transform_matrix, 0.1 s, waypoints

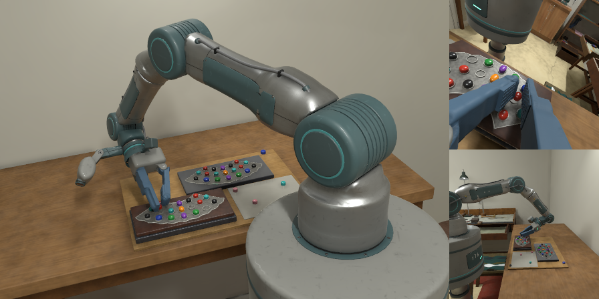R 320 378 65, -78 -38 -49, -49 86 11, 11. Base. Camera -724 154 755, 88 5 -47, 1 -100 -8
matrix: -0.382 -0.494 -0.781 0.320 -0.331 0.862 -0.384 0.378 0.863 0.112 -0.493 0.065; gripper: 0.011
base: 0.000 0.000 0.000

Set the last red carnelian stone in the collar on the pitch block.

matrix: -0.378 -0.503 -0.778 0.319 -0.338 0.857 -0.390 0.377 0.862 0.116 -0.493 0.062; gripper: 0.006
base: 0.001 0.000 -0.001
